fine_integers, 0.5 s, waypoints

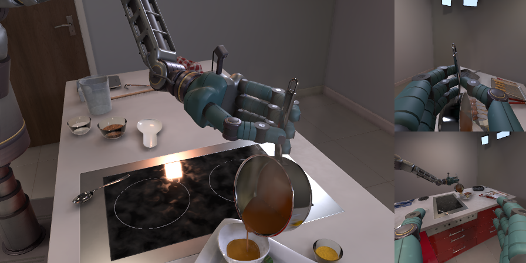R 616 6 380, 21 97 -13, 97 -22 -7, 202, tips 0 -119 232, 37 116 235, 0 116 235, -37 116 235. L 784 982 304, 82 56 -8, 57 -82 10, 0, tips 0 15 230, 37 -17 234, 0 -14 234, -37 -15 233. Camera 1324 769 633, -87 9 -49, 13 99 -6
61649,639,37980,-15008,-11275,-12379,20170,0,-11903,23208,3685,11635,23473,0,11635,23473,-3685,11635,23473,78403,98200,30439,-19703,-7196,-18715,43,0,1497,22980,3685,-1696,23437,0,-1375,23375,-3685,-1467,23289

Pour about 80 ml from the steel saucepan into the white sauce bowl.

61568,645,38036,-14997,-11277,-12381,20170,0,-11900,23209,3685,11633,23473,0,11633,23473,-3685,11633,23473,78986,96503,30639,-19473,-6299,-18387,0,0,-201,22180,3685,-712,23041,0,-222,22924,-3685,52,22582
